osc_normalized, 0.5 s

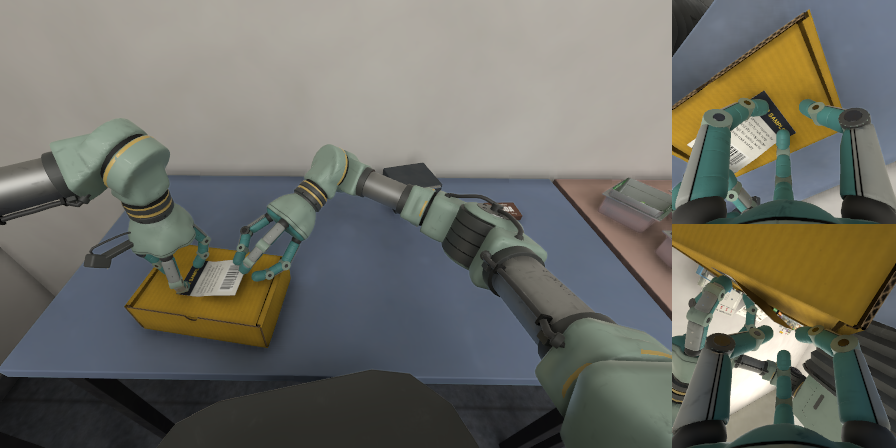R 462 67 112, -53 75 -40, -80 -60 -5, 29, tips 0 -23 147, 18 13 147, -20 11 147. L 492 189 90, 6 6 -100, 34 94 8, 41, tips 0 28 146, 24 -15 147, -24 -15 147. Base. Camera 106 -15 524, 72 -14 -68, -19 -98 0

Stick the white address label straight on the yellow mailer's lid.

[0.114, -0.560, 0.265, 0.071, -0.038, -0.008, 0.56, 0.000, 0.000, 0.000, -0.046, -0.043, -0.007, 0.000, 0.000, 0.000, -0.038, -0.122, 0.083, 0.000, 0.000, 0.000, 0.41, 0.000, 0.000, 0.000, -0.003, 0.010, -0.005, -0.002, 0.002, -0.009, 0.000, -0.002, -0.001]
